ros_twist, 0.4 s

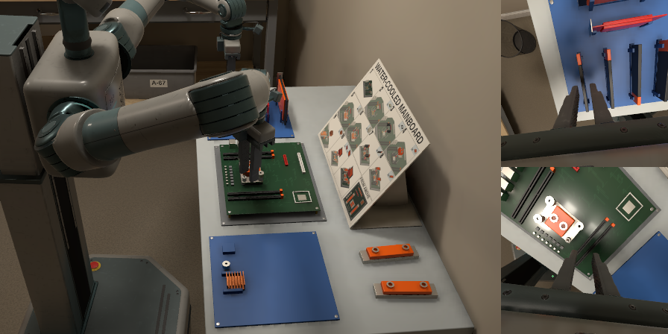R 467 -84 953, 0 1 -100, 61 -79 -1, 31. L 404 424 923, 0 0 -100, 10 -99 0, 23. Base. Camera 444 -1229 1863, 2 79 -61, 100 0 4

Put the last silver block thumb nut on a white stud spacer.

right_twist: {linear: {x: -0.053, y: -0.266, z: -0.036}, angular: {x: -0.01, y: 0.02, z: 1.31}}
right_gripper: {position: 0.031}
left_twist: {linear: {x: 0.000, y: 0.000, z: 0.000}, angular: {x: 0.00, y: 0.00, z: 0.00}}
left_gripper: {position: 0.023}
cmd_vel: {linear: {x: 0.000, y: 0.000}, angular: {z: 0.000}}
